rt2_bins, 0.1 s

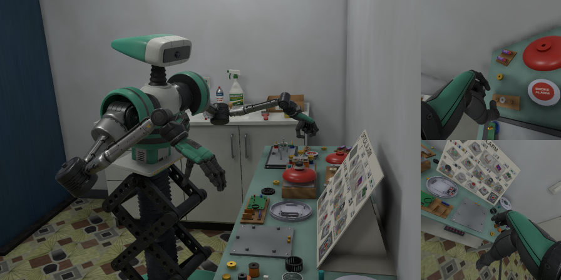R 430 -361 193, 0 0 -100, 100 9 0, 96, tips 15 -12 123, 21 106 124, 4 106 125, -13 107 122, -28 104 102. L 457 577 62, 0 1 -100, -70 -72 -1, 15, tips 18 -26 107, 18 -68 107, 7 -43 74, -10 -40 66, -21 -39 59. Base. Camera 1020 -1348 648, -47 84 -28, 88 47 -7

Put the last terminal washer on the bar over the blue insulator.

0 128 128 128 128 128 128 0 128 128 128 128 128 128 128 128 128 128 128 128 128 128 128 128 128 122 128 128 128 215 128 128 128 128 128 128 128 128 128 128 128 128 128 128 128 128 128 128
